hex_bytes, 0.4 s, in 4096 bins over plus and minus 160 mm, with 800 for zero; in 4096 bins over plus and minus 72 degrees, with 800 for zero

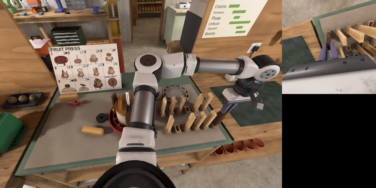R 385 437 322, 0 100 0, -99 0 -14, 11. Base. Camera 1469, 0 72 70, 100 0 0

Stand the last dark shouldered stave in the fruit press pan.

7D889B371800800800FFF800800800
